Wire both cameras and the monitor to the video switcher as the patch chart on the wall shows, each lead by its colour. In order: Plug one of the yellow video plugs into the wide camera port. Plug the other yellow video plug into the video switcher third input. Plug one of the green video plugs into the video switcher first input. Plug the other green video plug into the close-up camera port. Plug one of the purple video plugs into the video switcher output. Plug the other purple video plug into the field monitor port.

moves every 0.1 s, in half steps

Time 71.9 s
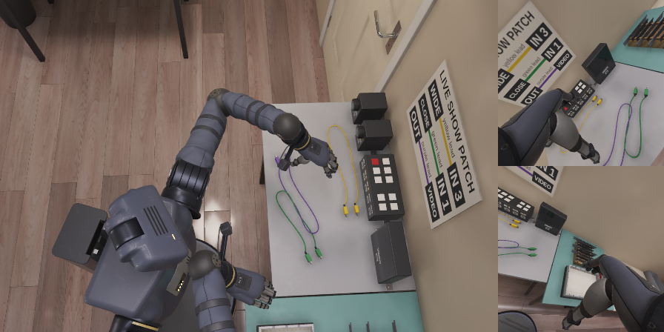C568 R504797284500600500596500472096t515488623i521606624m504606625r487607622l472604602e492738212 L553813372500600500404500528096t515512623i521394624m504394625r487393622l472396602e482809426

hold
Lm500502500
Li498500500m500519499r500511501l500502501
Li496500500m500544485r500542494l502524507
Li495500500m501556462r502564467l506554496
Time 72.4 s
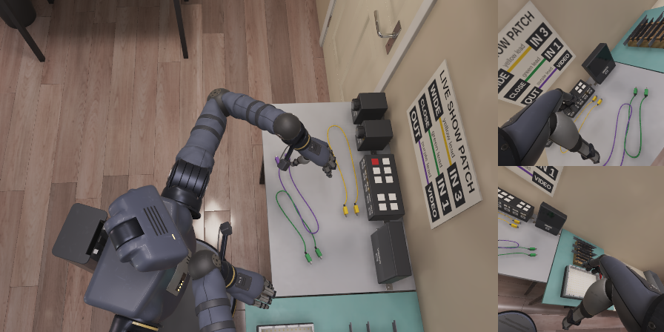C568 R504797284500600500596500472096t515488623i521606624m504606625r487607622l472604602e492738212 L553813372500600500404500528087t515512623i518395624m504426618r487420621l473409608e482809426

Lm502543456r503553448l507562468
Li498500500m502519467r502525453l504539454
Ll501513464
Lm501501493r500500492l501500485
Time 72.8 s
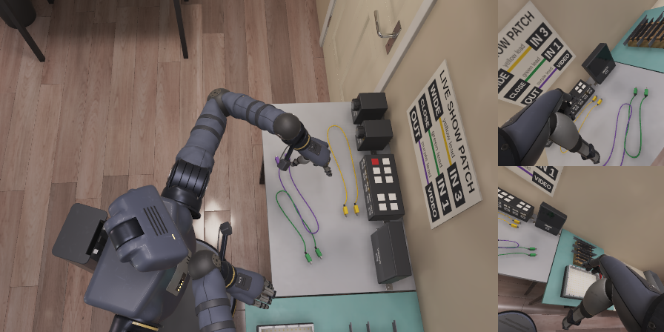C568 R504797284500600500596500472096t515488623i521606624m504606625r487607622l472604602e492738212 L553813372500600500404500528072t515512623i516395624m506456578r490460569l478461564e482809426

Lm500500496l501500497
Rm500498500 Lr500500498l501500498
Ri498500500m500481499r500489501l500498501
Ri496500500m500456485r500458494l502476507 Ll500500498
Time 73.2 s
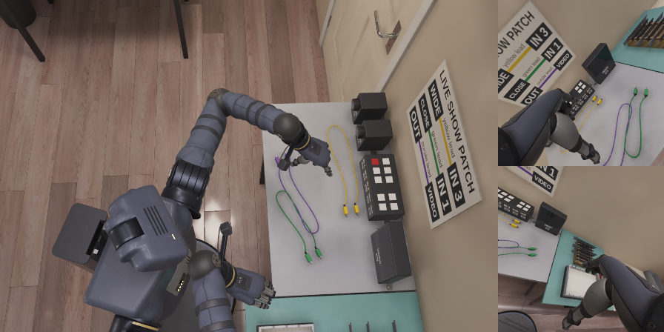C568 R504797284500600500596500472096t515488623i520606624m504595625r487601622l472603603e492738212 L553813372500600500404500528072t515512623i516395624m506456575r490460566l479461562e482809426

Ri495500500m502444462r502436467l506446496 Ll500500498
Rm502457456r503447447l507438468
Ri498500500m502481467r502475452l504461454
Rm501495486l501487464
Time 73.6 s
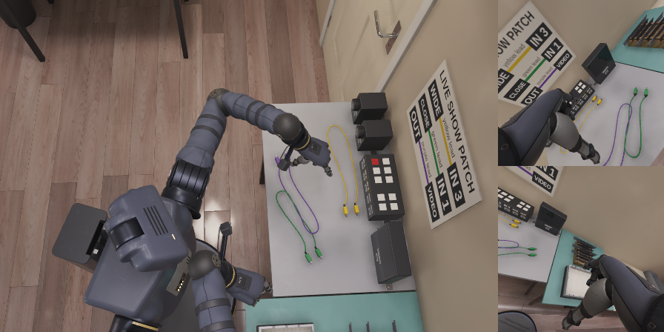C568 R504797284500600500596500472072t515488623i516604624m506544580r490540570l478538570e492738212 L553813372500600500404500528072t515512623i516395624m506456575r490460566l478461560e482809426

Rm500498493l501500485
Rm500500495r500500498l501500497
R500494500l501500498 L500494500
R500480500e500482500 L500480500e500480500
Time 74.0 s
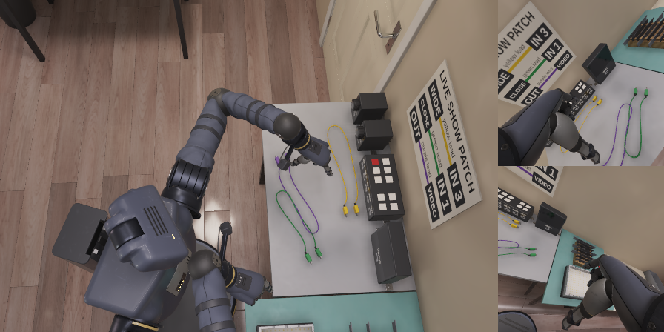C568 R504796284500600500596500472072t515488623i516605624m506544574r490540567l479539562e492738212 L553812372500600500404500528072t515512623i516395624m506456575r490460566l478461560e482808426

R500464500l500500498e500464500 L500464500e500464500
R498458499l500500498e500458500 L498458499e500458500
R498464499e502462501 L498464499e498464499
R500474500e502470501 L500474500e498474499
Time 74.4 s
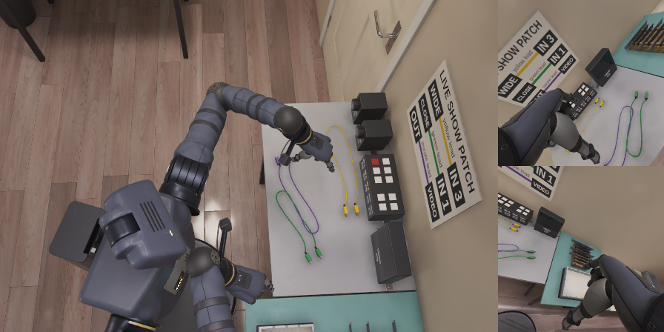C568 R503787284500600500596500472072t515488623i516605624m506544574r490540567l478539560e492730212 L553803372500600500404500528072t515512623i516395624m506456575r490460566l478461560e482800426

hold
hold
hold
hold
hold
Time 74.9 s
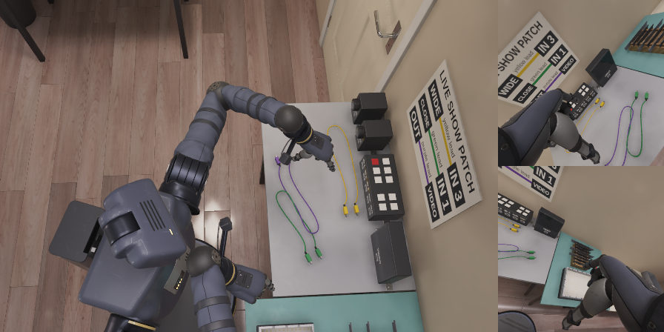C568 R504787284500600500596500472072t515488623i516605624m506544574r490540567l478539560e492728212 L553803372500600500404500528072t515512623i516395624m506456575r490460566l478461560e482799426

hold
B500500504
B500500510
B500500517
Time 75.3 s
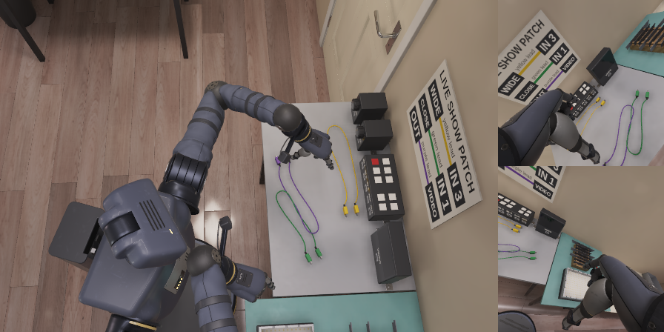C568 R504787285500600500597500474072t515488623i516605624m506544574r490540567l478539560e494728212 L551802374500600500403500526072t515512623i516395624m506456575r490460566l478461560e481799427

B500500523
L498500501 B500500528
B500500533
B500500539
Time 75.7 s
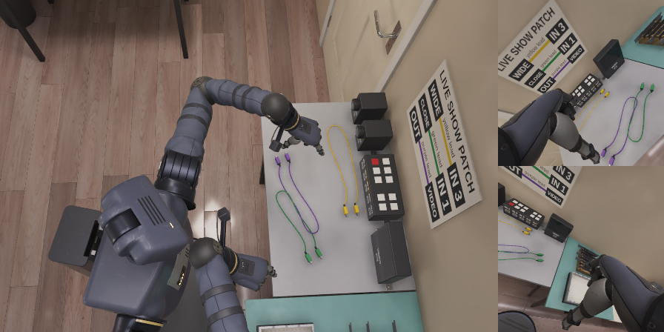C568 R505787292500600500599500483072t515488623i516605624m506544574r490540567l478539560e501728218 L544802385500600500401500517072t515512623i516395624m506456575r490460566l478461560e470799431

B500500545
B500500550
B500500554
L498500501 B500500558
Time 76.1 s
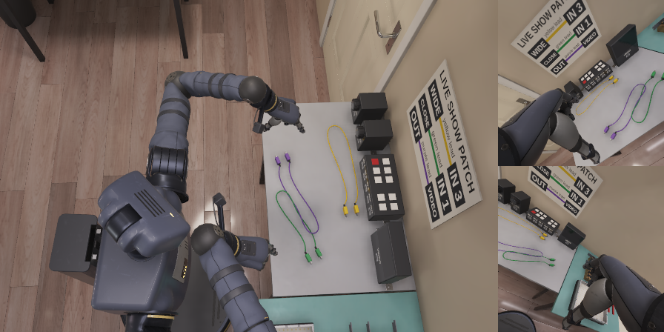C568 R506787304500600500600500499072t515488623i516605624m506544574r490540567l478539560e512728230 L529803403500600500400500501072t515512623i516395624m506456575r490460566l478461560e450799435

B500500563
B500500567
B500500570
B500500573
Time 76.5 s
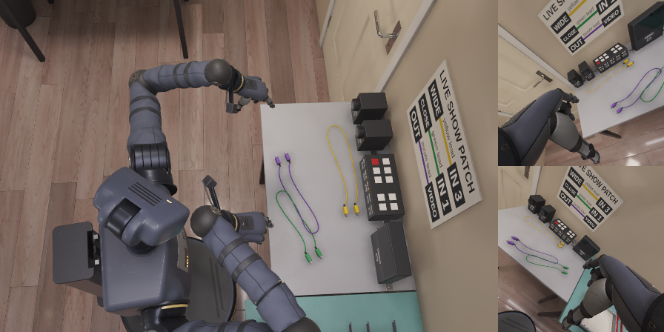C568 R503787320500600500598500520072t515488623i516605624m506544574r490540567l478539560e525728248 L505803421500600500402500480072t515512623i516395624m506456575r490460566l478461560e422799436

B500500576
B500500578
B500500580
B500500582
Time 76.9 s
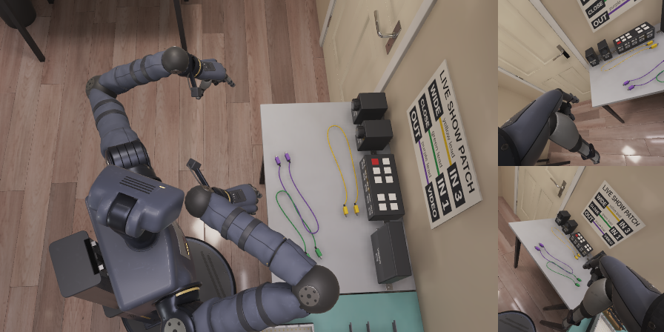C568 R496787337500600500590500543072t515488623i516605624m506544574r490540567l478539560e535728273 L474803436500600500410500457072t515512623i516395624m506456575r490460566l478461560e389799431

R498500499 L498498499 B500500583
B500500583
B500500584
R500500500 L500500500 B500500584
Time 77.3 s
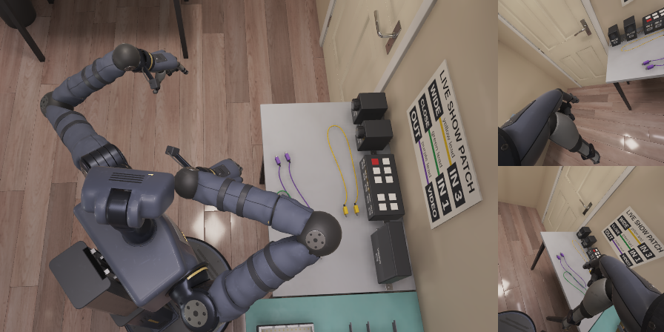C568 R484787353500600500576500565072t515488623i516605624m506544574r490540567l478539560e538728301 L437802443500600500424500435072t515512623i516395624m506456575r490460566l478461560e357799416

B500500583
B500500581
B500500579
B500500578
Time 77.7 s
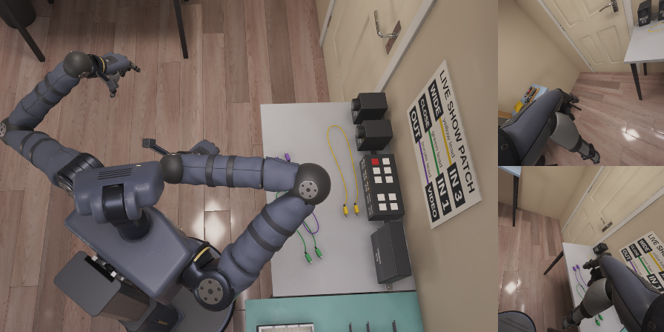C568 R470787366500600500557500582072t515488623i516605624m506544574r490540567l478539560e535728328 L402803441500600500442500418072t515512623i516395624m506456575r490460566l478461560e331799394

B500500576
B500500572
B500500568
B500500565
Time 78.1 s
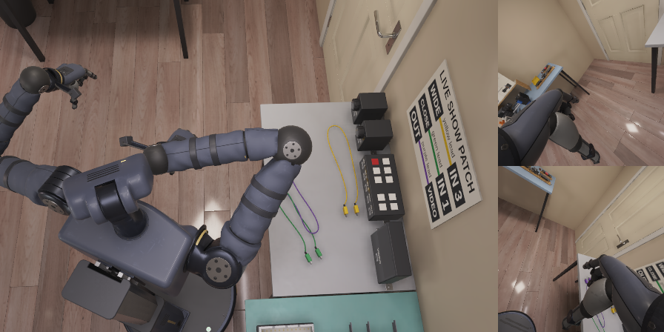C568 R454787373500600500538500592072t515488623i516605624m506544574r490540567l478539560e526728351 L372803431500600500462500408072t515512623i516395624m506456575r490460566l478461560e312799370

B500500562
B500500557
L502500501 B500500552
B500500547
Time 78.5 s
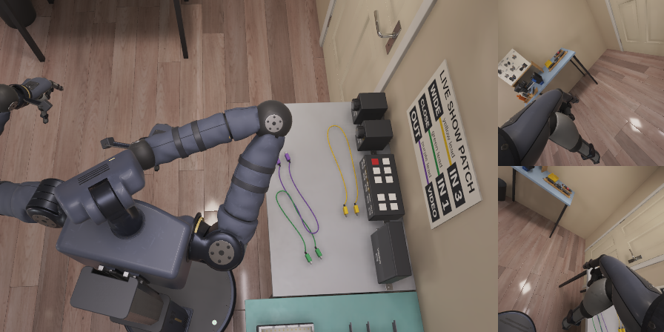C568 R441787376500600500522500598072t515488623i516605624m506544574r490540567l478539560e515728368 L350803419500600500478500402072t515512623i516395624m506456575r490460566l478461560e302799348

B500500542
L502498499 B500500537
R502498499 B500500532
L502500501 B500500526
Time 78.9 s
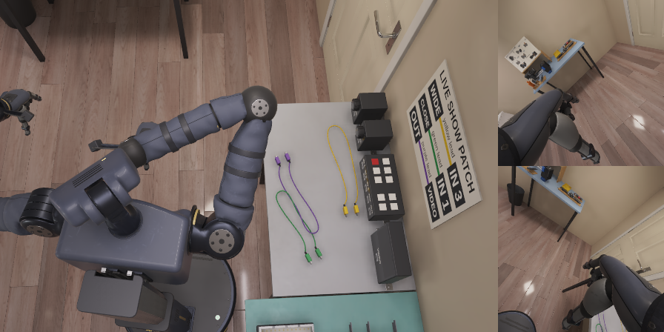C568 R433786377500600500511500599072t515488623i516605624m506544574r490540567l478539560e507728377 L338802410500600500489500401072t515512623i516395624m506456575r490460566l478461560e297799332

R502500501 B500500519
B500500513
L504498501 B500500508
B502500503
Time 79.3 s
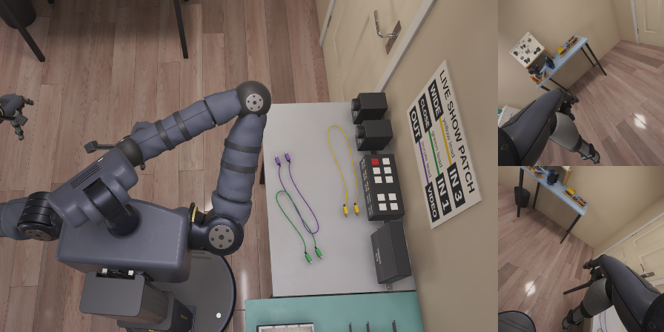C568 R431787377500600500507500600072t515488623i516605624m506544574r490540567l478539560e503728381 L334802406500600500493500400072t515512623i516395624m506456575r490460566l478461560e296799326

B509500500
R502500501 L499500502 B520500499
B531500499
B541500499
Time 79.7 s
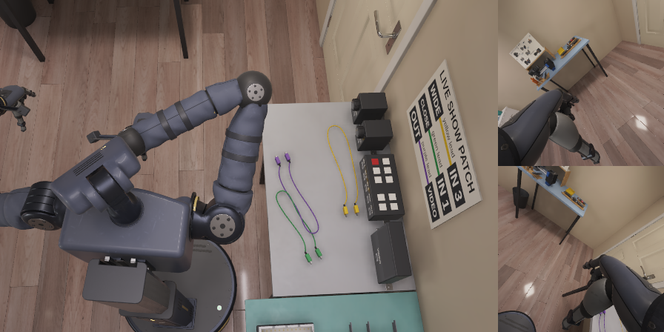C568 R432786386500600500507500600072t515488623i516605624m506544574r490540567l478539560e504728389 L335802416500600500493500400072t515512623i516395624m506456575r490460566l478461560e296799335

L502504509 B550500499
B557500500
B561500500
B564500500
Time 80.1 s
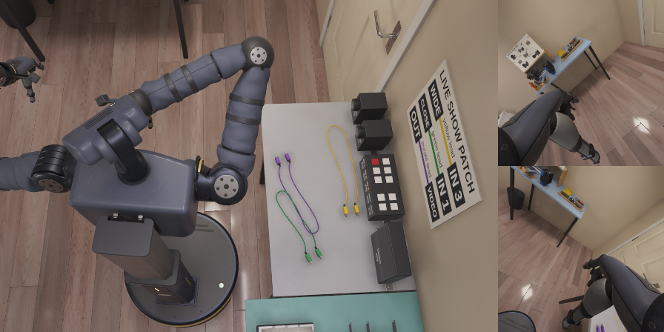C568 R434786413500600500507500600072t515488623i516605624m506544574r490540567l478539560e506728413 L337802443500600500493500400072t515512623i516395624m506456575r490460566l478461560e298799359

B564500499
B561500499
B556500500
B550500500
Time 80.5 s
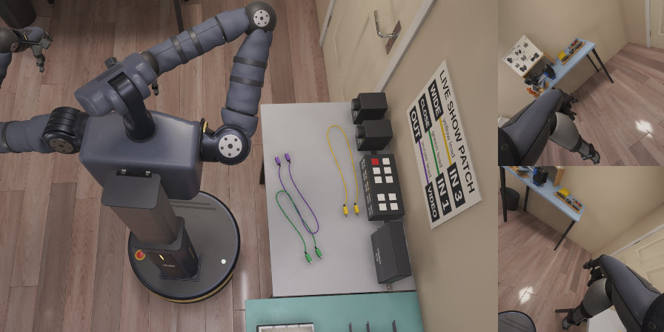C568 R436787440500600500507500600072t515488623i516605624m506544574r490540567l478539560e508728440 L339803470500600500492500400072t515512623i516395624m506456575r490460566l478461560e300799387

B542500500
B532500500
B521500500
B509500499
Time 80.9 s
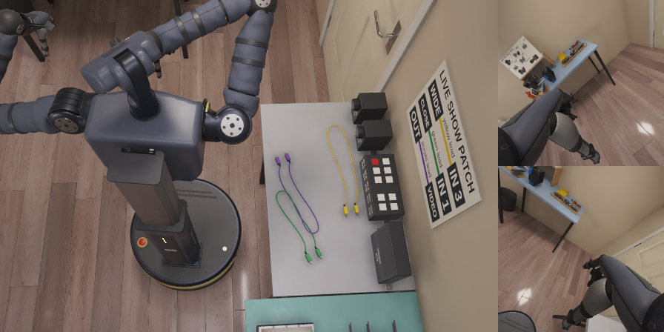C568 R437787453500600499507501600072t515488623i516605624m506544574r490540567l478539560e509728455 L340803483500600500492500400072t515512623i516395624m506456575r490460566l478461560e301798401

B502500497
B499500492
B499500485
B500500477
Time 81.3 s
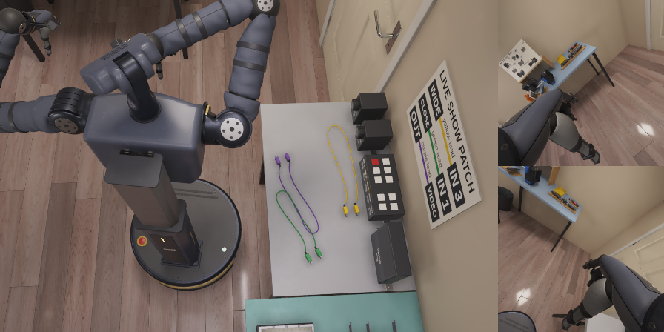C568 R439786451500600500511500599072t515488623i516605624m506544574r490540567l478539560e511728454 L343802484500600500489500401072t515512623i516395624m506456575r490460566l478461560e302799405

R503502505 B501500470
L503500503 B500500464
B500500459
B500500453
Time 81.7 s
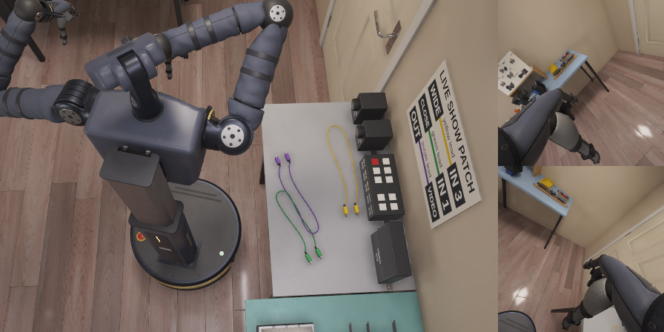C568 R448787451500600500522500598072t515488623i516605624m506544574r490540567l478539560e519728445 L357802495500600500478500403072t515512623i516395624m506456575r490460566l478461560e306798419

B500500447
R502500501 L501500502 B500500442
R504500501 B500500438
B500500433
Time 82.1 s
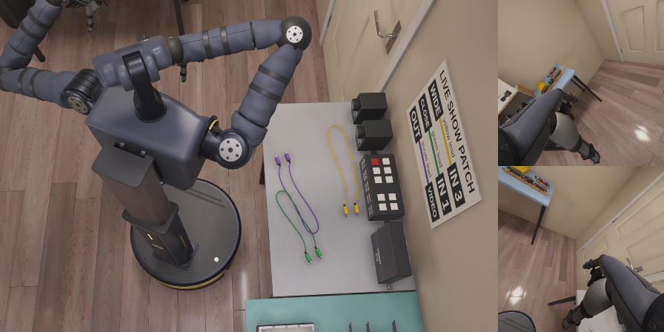C568 R462787447500600500540500592072t515488623i516605624m506544574r490540567l478539560e530728429 L380803508500600500460500408072t515512623i516395624m506456575r490460566l478461560e316798441

B500500429
B500500426
L502500499 B500500424
B500500421
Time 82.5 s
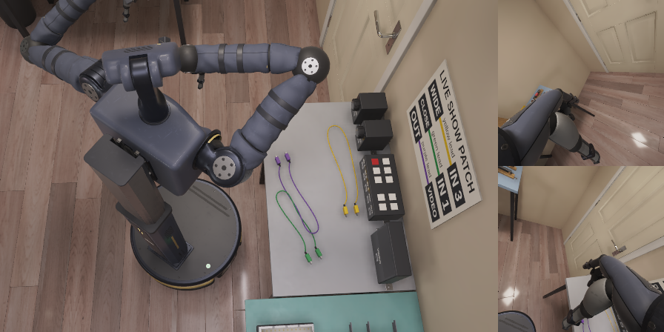C568 R478787439500600500560500580072t515488623i516605624m506544574r490540567l478539560e540728406 L413803516500600500440500420072t515512623i516395624m506456575r490460566l478461560e334798467

B500500419
B500500418
B500500418
B500500418
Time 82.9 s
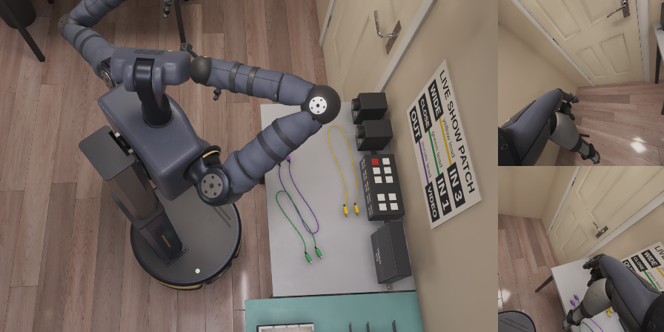C568 R492787426500600500578500562072t515488623i516605624m506544574r490540567l478539560e544728379 L449803517500600500422500438072t515512623i516395624m506456575r490460566l478461560e360798489

B500500418
B500500419
B500500421
B500500424
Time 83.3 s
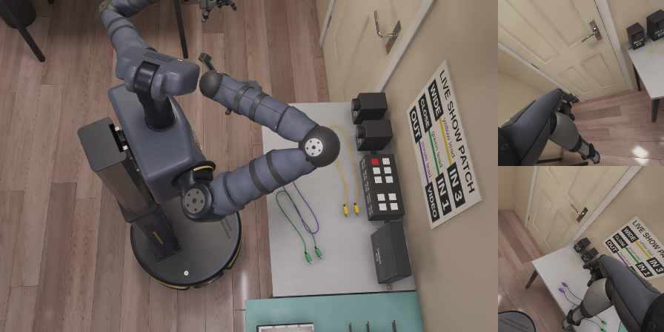C568 R503787411500600500591500541072t515488623i516605624m506544574r490540567l478539560e542728351 L483803510500600500409500459072t515512623i516395624m506456575r490460566l478461560e390798504

B500500427
B500500430
B500500434
B500500439
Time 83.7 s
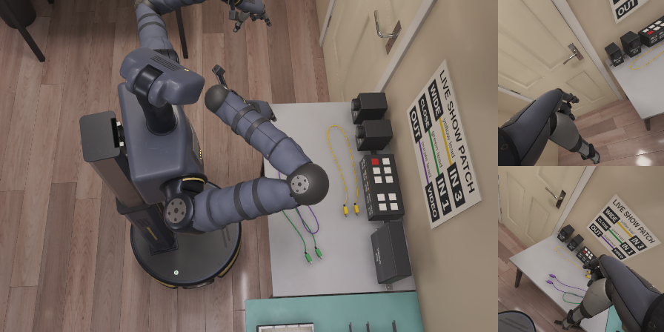C568 R509787395500600500598500521072t515488623i516605624m506544574r490540567l478539560e534728329 L511803496500600500402500479072t515512623i516395624m506456575r490460566l478461560e419798511

B500500444
B500500449
L498500501 B500500454
B500500460
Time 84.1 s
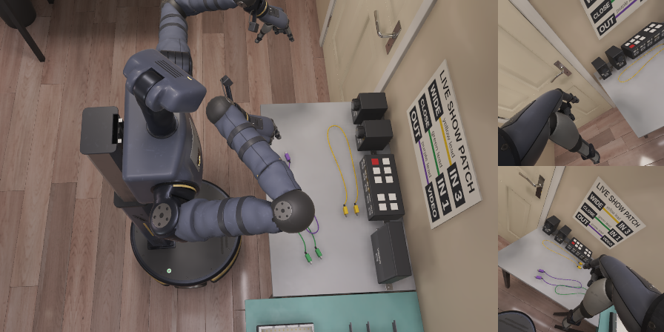C568 R511787384500600500600500506072t515488623i516605624m506544574r490540567l478539560e525728313 L528803483500600500400500494072t515512623i516395624m506456575r490460566l478461560e441798512

B500500466
R499500502 B500500473
B500500480
L499500502 B500500487
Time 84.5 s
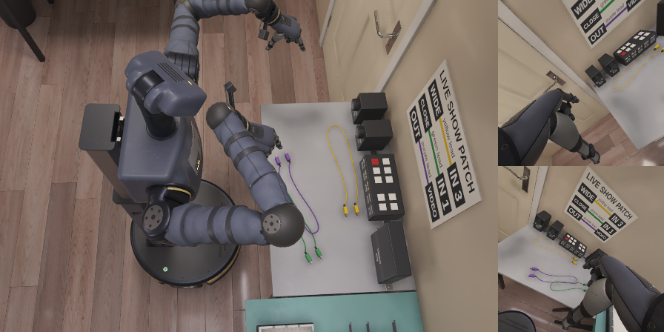C568 R511787378500600500600500498072t515488623i516605624m506544574r490540567l478539560e519728306 L536803476500600500400500502072t515512623i516395624m506456575r490460566l478461560e453798511

L497500503 B500500493
hold
hold
R502502499t500501500i500499500 L501502498t500499500i500501500
